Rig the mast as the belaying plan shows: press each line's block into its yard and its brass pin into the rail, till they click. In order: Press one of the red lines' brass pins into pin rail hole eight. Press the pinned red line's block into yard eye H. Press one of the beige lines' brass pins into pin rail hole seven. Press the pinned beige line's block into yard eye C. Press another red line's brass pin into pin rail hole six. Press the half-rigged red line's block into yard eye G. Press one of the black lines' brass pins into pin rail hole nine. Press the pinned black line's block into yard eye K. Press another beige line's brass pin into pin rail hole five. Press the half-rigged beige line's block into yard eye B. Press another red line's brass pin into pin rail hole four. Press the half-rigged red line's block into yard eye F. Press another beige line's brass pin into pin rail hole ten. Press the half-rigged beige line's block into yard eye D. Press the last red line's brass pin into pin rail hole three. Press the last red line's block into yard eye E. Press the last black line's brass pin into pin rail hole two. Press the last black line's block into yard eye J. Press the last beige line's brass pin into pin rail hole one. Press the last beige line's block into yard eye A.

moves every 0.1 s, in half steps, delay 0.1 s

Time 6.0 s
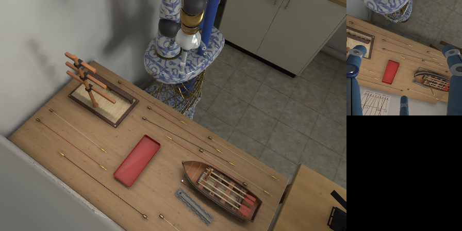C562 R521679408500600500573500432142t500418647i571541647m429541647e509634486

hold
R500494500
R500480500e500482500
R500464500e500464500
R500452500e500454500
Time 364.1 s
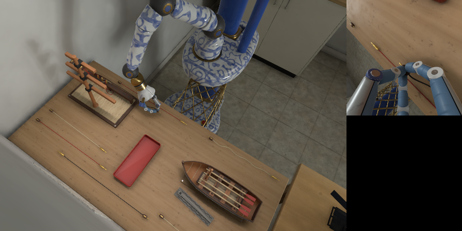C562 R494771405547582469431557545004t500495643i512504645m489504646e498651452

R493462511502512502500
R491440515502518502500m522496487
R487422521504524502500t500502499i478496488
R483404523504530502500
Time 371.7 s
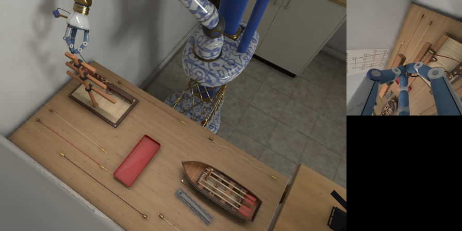C562 R406696431470572438546568557004t500495644i511506645m489505645e505638472

R499500490506500504500i472492481m528492481
R494504494485500489500m529493481
R492506499475500480500
R494506496475502482500t500501500
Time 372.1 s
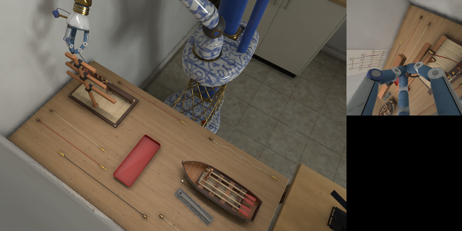C562 R406696431472572436548568555004t500496643i511506645m489505645e505638471

R493502492492500497500
R497500490511498513500
R497500488513500513500
Rm530493480
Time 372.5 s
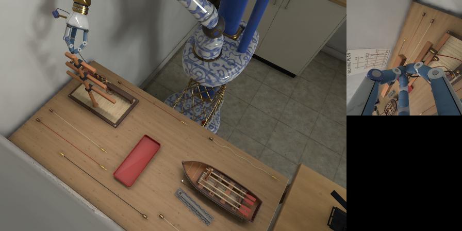C562 R406696431472571435548569554004t500496644i511506645m489505645e504639472

hold
hold
Ri472493481
hold
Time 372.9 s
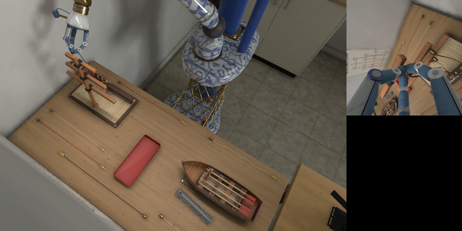C562 R406696431472571436548569554004t500496644i511506645m489505645e504639472

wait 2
R498502494502498500500i470492479m531492478
R500502496504498500500t500502499
R500502498504500500500m532492478
R502500500502500498500t500501499i478490485m523490484
Rt500501500i491498496m509498496
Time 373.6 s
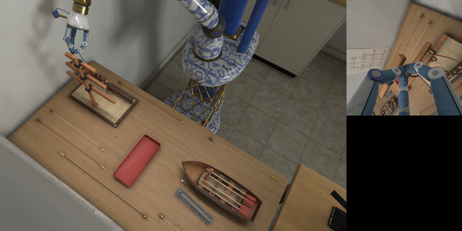C562 R406696431472572437548567556004t500495644i511505645m489505645e504639472

Rt500501500i500501500m500501500
Rt500499500i501502500m499502500
Rt500498500i501502500m499502500
Rt500497500i501501500m499502500
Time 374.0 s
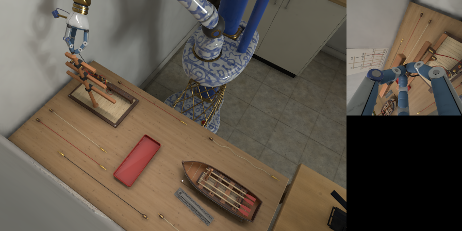C562 R406696431473573437549567556007t500495644i513506645m486505646e504639472

Rt500492501i504503500m496504500
Rt500490501i506505500m495505500
Rt500491502i505504501m497503501
Rt500494502i501501501m500501501
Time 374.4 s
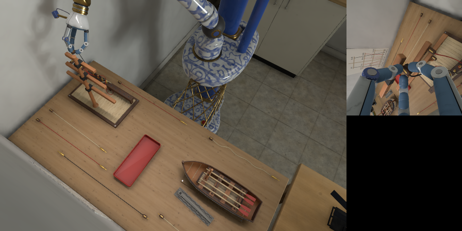C562 R406696431473573437548567556021t500485645i518510645m483509646e504639472

Ri499499501
R504500506t500498500m501500500
R509500511t500499500
R513500521498502502500t500499500
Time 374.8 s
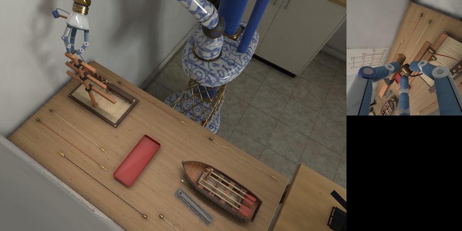C562 R407696432473573437548567556024t500481646i518510647m483510647e505638472

R516502525494502502500
R518504527484506507500
R518506523473510512500
R515508519459514515500
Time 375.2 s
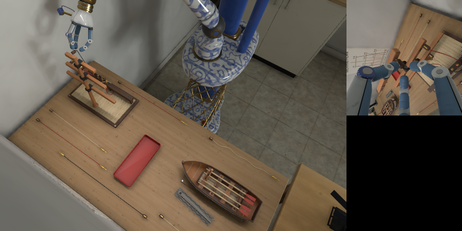C562 R410697436468566432547573549024t500480646i517510647m483510647e509634477

R515512517451516517500
R513516515449516519500
R511514515449516519500t500502500i498499500m502499500
R507512510449514519500t500505500i496498500m504497500
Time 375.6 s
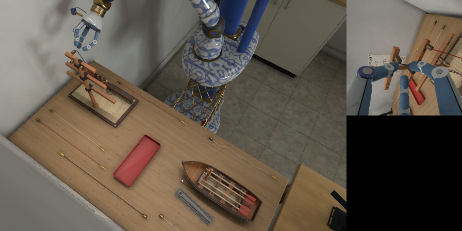C562 R413699439453535419541590516024t500480646i517510647m483510647e510633485

R502508506453512517500i496498500m504497500
R498504500463508514500t500505500i495498500m505497500
R498502498473504510500t500505500i495498500m505498500
R498502498486502505500t500505500i495497500m505498500
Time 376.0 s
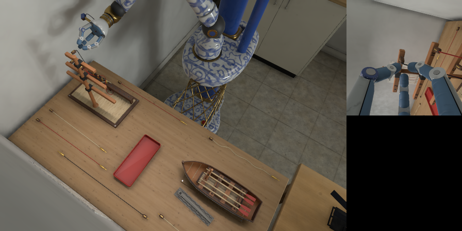C562 R413700440445505417531594485012t500486646i513507647m488507647e504639490

Rt500505500i495497500m505497500
Rt500505500i495497500m505497500
Rt500505500i495497500m505497500
Rt500501500i498499499m502498499
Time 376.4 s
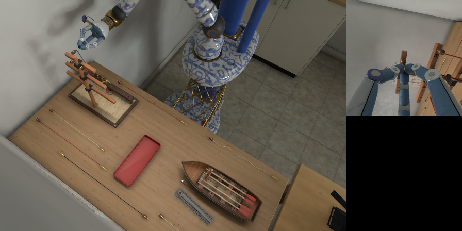C562 R413700440444501417529594481002t500492647i508505647m493504647e503639490

Rt500505497i494496496m507496496
R502500498t500505497i493496496
Rt500505498
hold
hold
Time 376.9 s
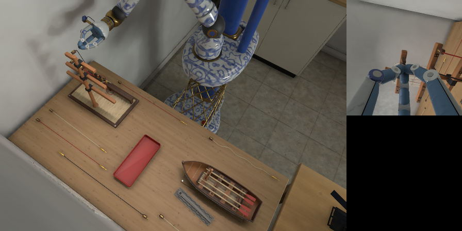C562 R413700440444501417529594481000t500493647i507504647m494504647e503639490

R495498492
R489496483498498500500
R486496477
R486498477
R487498479
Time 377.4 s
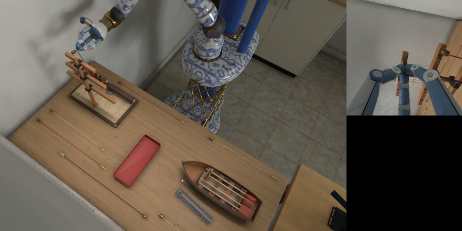C562 R411699436445500417529594481000t500493647i507504647m494504647e502641488

R487500481
R487500479t500517490i480488485m521488485
R482500471t500529479i467481468m534480468
R482500469t500534472i461478457m539478457
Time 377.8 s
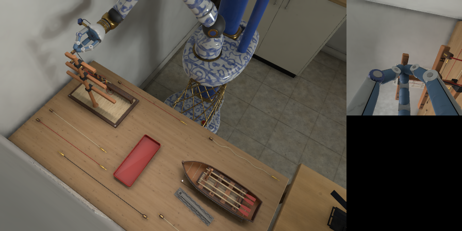C562 R409699434445500417529594481000t500493647i505502646m495502646e501642488

R484500473i462479458
hold
R484500473
Ri462479459
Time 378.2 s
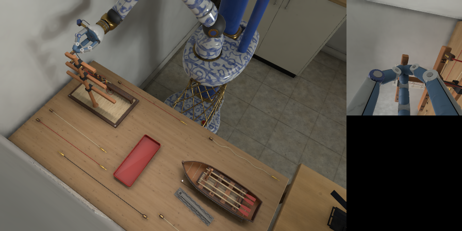C562 R408699433445501417530594481000t500494646i505502645m495502645e501642487

hold
hold
hold
hold
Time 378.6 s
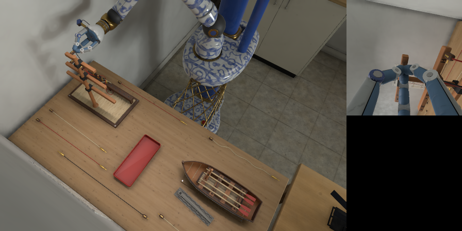C562 R408699433445501417530594481000t500494646i505502645m495502645e500642487

hold
hold
hold
hold
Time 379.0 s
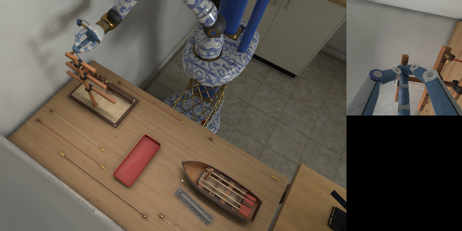C562 R408699433445501417530594481000t500494646i505502645m495502645e500642487

hold
hold
R486500473t500532474i462479460m538479460
R488500477t500523483i471484475m529484475
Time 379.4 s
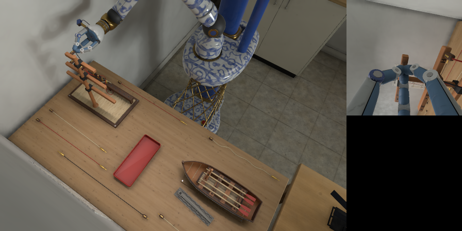C562 R408699433445501417530594481000t500494646i505502645m495502645e501642487

R493498482t500505495i491496493m509496493
R497498492t500493500i506504501m494504501
R506498504t500493501i508505502m492505502
R517500519t500495501i508506503m492505503
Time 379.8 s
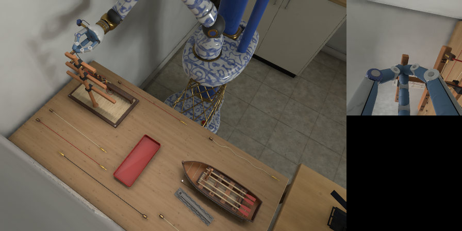C562 R409699433445501417530594481001t500489646i507503644m493503644e501641488

R524500536
R531500550i501501500m499501500
R538500556
R542498561
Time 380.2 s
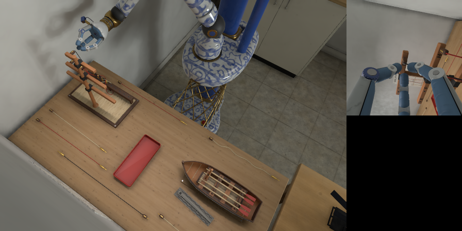C562 R414699441444500417530594481013t500486647i513508647m488507647e505638491

R550498557
R559496548
R574492533
R585488516
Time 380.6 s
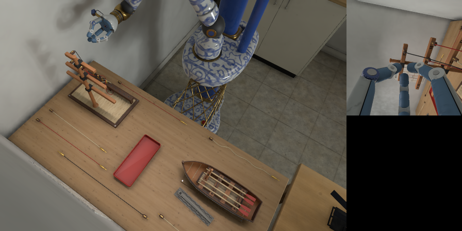C562 R426699452444500417529594480013t500486647i513507646m488507646e512634495

R594488498
R597486488
R591486484
R577488485
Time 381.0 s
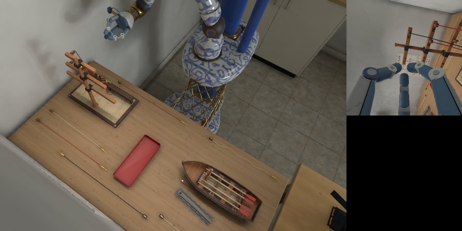C562 R445696452444500417529594480013t500486647i513507646m488507646e524626492

R557492488
R538494491
R518496495
hold
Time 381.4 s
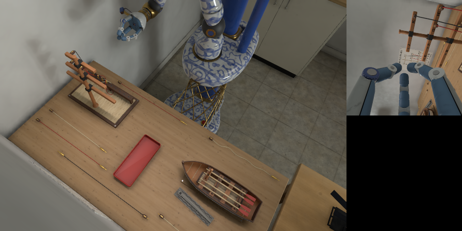C562 R456694450444500417529594480013t500486647i513507646m488507646e530623491

hold
hold
B502501500
B507504500
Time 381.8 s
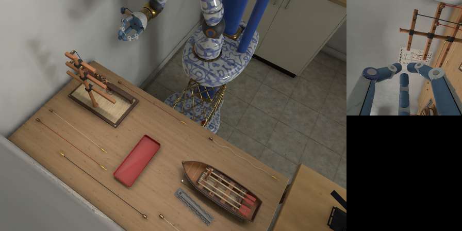C562 R456694450445500417529594480013t500486647i513507646m488507646e530623490

B515509500
B523515500
B530519500
B536523500
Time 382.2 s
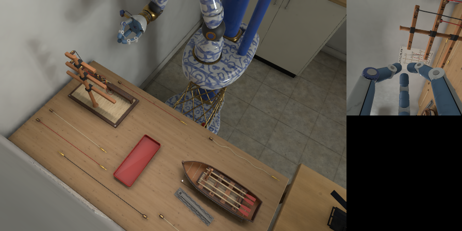C562 R456694444445500417530594480013t500486647i513507646m488507646e530623484

B541526500
B544528500
B547530500
B548530501
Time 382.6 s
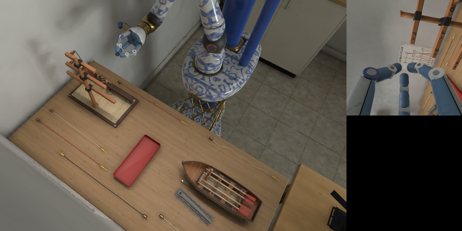C562 R455694421445500417530594481013t500486647i513507646m488507646e529623458

B548530501
B546529500
B543528500
B539525500
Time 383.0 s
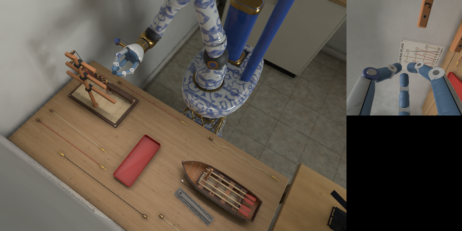C562 R455694397445500417530594480013t500486647i513507646m488507646e529623435

B534521500
B527516500
B519512500
B512508500
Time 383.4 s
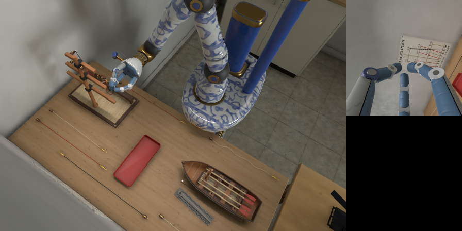C562 R454694381445500417530594481013t500486647i513507646m488507646e528623421

hold
hold
hold
hold
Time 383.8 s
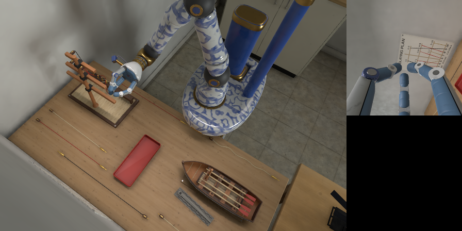C562 R454694379445500417530594480013t500486647i513507646m488507646e528623420

hold
hold
hold
Rt500499501i500500501m499501501
Rt500487504i511506504m488507504
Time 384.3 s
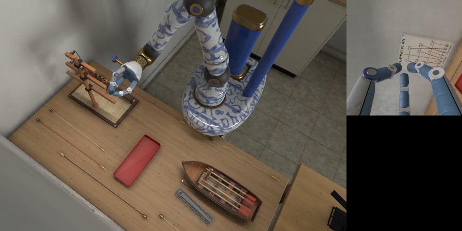C562 R455694379445500417530594481013t500486647i513507646m488507646e528623420

Rt500463507i531518507m468518507
Rt500449502i548528502m452528502
Rt500451496i546527496m454527496
Rt500466493i530517493
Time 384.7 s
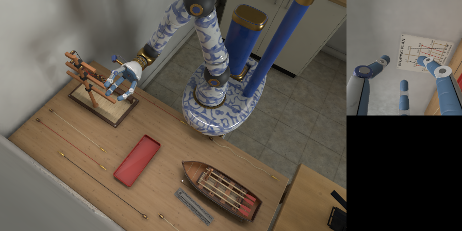C562 R455694379445500417530594481099t500442653i549529653m450529653e528623420

Rm486508495
hold
hold
R500488500504498502500t500509500i498499500m502498500
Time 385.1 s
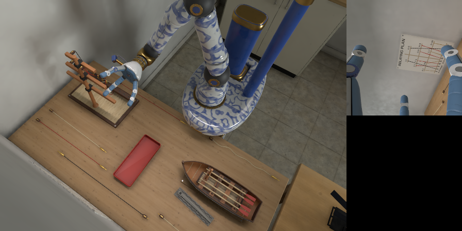C562 R455694379445500417530594481142t500417647i570540647m430541647e528623420

R500476500508498501500t500514500i492496500m508495500
R500456498514494503500i490494500m509495500
R498438498520492505500t500508499i491495499m509495499
R496424496526488506500t500506500i491495499m508495499
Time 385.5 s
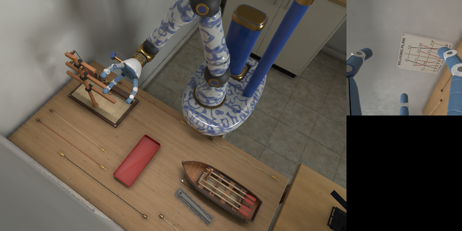C562 R454688379448506415528595489125t500431647i561535647m438535647e538620416

R491418493529486508500t500505500i491495500m509495500
R479424485531484508500t500505500i490494500m510494500
R466440476531484508500t500506500i490494500m510494500
R449464463531484508500t500507500i490494500m510495500
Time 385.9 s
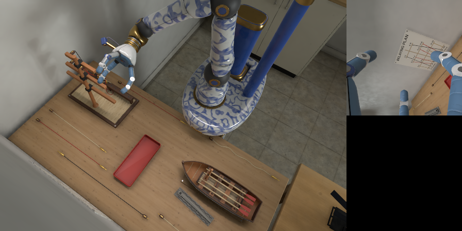C562 R451672377456522413523597512103t500438647i550529647m450529647e547618413

R437480452529482508500t500508500i490494500m510494500
R428490445527480508500t500508500i490494496m510494497
R426498443527480508500t500508500i490494492m510494493
R430504446527480510500t500508500i489494488m511494488
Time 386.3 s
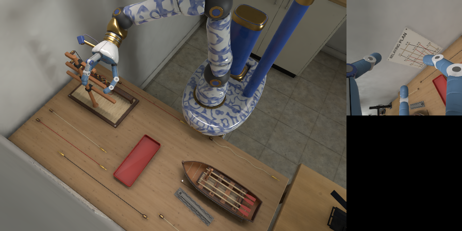C562 R438669367467538414514593535076t500448647i537521644m462522645e535621413

R435512450527480510500t500510497i490494490m510494489
R447530459525478508500t500511492i490495494m509495493
R460548471524476506500t500512488i491495497m509495497
R477568483524476506500t500512489i495497499m506497499
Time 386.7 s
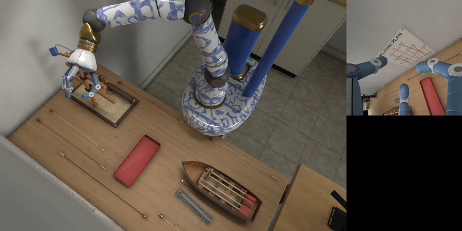C562 R426673357478553418501584554048t500461641i524514633m475514633e519627411

R487582491525476508500t500510494i495497500m505497500
R496590496522474507500t500507498i496497500m504497500
R498594498522472507500t500505500m504498500
R498596500522472505500t500504500
